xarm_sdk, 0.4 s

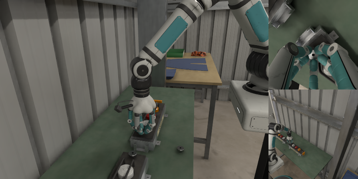R 512 215 80, 0 -1 -100, -14 -99 1, 19, tips 0 -18 147, 17 -6 146, 11 14 147, -10 15 147, -17 -5 147. Base. Camera 338 824 490, 29 -89 -35, -95 -30 -4
arm.set_servo_cartesian([512.4, 214.7, 80.0, 179.6, 0.0, -8.0])
arm.set_gripper_position(104)
arm.move_thumb(0.0, -17.6, 146.6)
arm.move_index(16.6, -5.7, 146.5)
arm.move_middle(10.8, 14.0, 146.9)
arm.move_ring(-9.6, 15.0, 146.8)
arm.move_little(-16.8, -4.7, 146.7)
base.move(0.0, 0.0, 0.0)

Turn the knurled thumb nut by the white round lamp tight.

arm.set_servo_cartesian([512.1, 214.8, 78.9, 179.8, 0.0, -50.4])
arm.set_gripper_position(105)
arm.move_thumb(0.0, -17.5, 146.5)
arm.move_index(18.1, -5.0, 147.1)
arm.move_middle(10.4, 14.4, 146.3)
arm.move_ring(-10.0, 14.5, 147.4)
arm.move_little(-16.0, -5.6, 146.7)
base.move(0.1, 0.1, 0.0)
